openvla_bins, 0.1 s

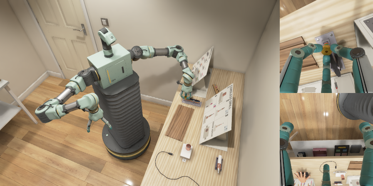R -264 204 1256, 8 68 73, 81 -47 35, 142, tips 0 -82 147, 71 41 147, -71 41 147. L 392 31 1636, 8 68 73, 24 -73 65, 20, tips 0 19 146, 15 -9 146, -16 -9 146. Base. Camera 2101, -8 -68 -73

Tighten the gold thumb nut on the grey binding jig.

128 128 128 128 128 128 255 128 128 128 128 128 128 128 128 128 128 128 128 131 157 160 9 128 128 128 128 128 128 128 128 128 128 128 128
